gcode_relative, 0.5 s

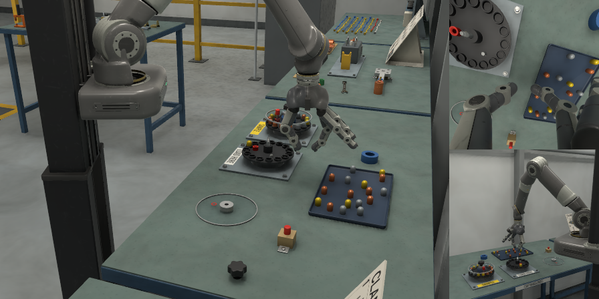R 566 -38 116, 4 -1 -100, 98 -17 4, 26, tips 0 -26 176, 30 125 157, 0 23 178, -30 124 157. Base. Camera 316 -1314 666, 1 91 -41, 100 -2 0

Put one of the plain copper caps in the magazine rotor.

G91 G1 X79.9 Y-79.4 Z-15.2 A-0.1 B0.3 C-3.3 S25.9
